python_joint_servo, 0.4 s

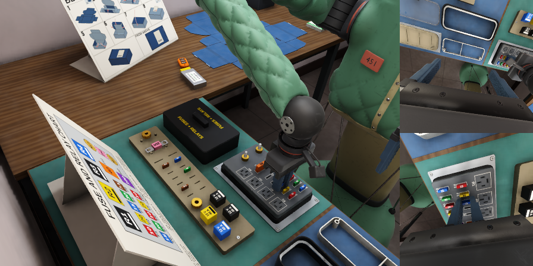R joints 117 21 -118 118 -74 64 -2, 607 47 50, 0 -1 -100, 100 -2 0, 18. L joints 116 60 -92 120 -69 101 -119, 616 283 277, 0 0 -100, 0 -100 0, 110. Torso joints 465. Camera 1098 324 686, -47 -57 -68, -79 61 3
right.servo_j([2.049, 0.361, -2.063, 2.054, -1.293, 1.115, -0.031])
right.gripper.move(0.018)
left.servo_j([2.021, 1.046, -1.610, 2.087, -1.203, 1.761, -2.069])
left.gripper.move(0.110)
torso.move(0.465)

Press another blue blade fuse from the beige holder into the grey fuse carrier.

right.servo_j([2.049, 0.359, -2.063, 2.054, -1.291, 1.115, -0.031])
right.gripper.move(0.028)
left.servo_j([2.023, 1.047, -1.609, 2.090, -1.202, 1.762, -2.066])
